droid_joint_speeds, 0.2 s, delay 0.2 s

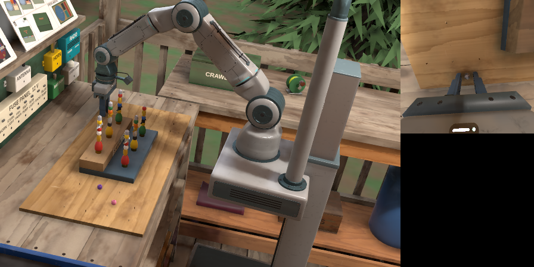R joints 2 45 -3 87 3 49 -12, 638 -44 27, -1 0 -100, -9 100 0, 27. Torso joints 518. Base. Camera 0 1448 865, 16 -86 -48, -96 -25 14

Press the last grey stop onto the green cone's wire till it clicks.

[0.00, 0.00, 0.00, 0.01, 0.00, 0.00, 0.00, 1.00, 0.000, 0.000, 0.000, 0.00]
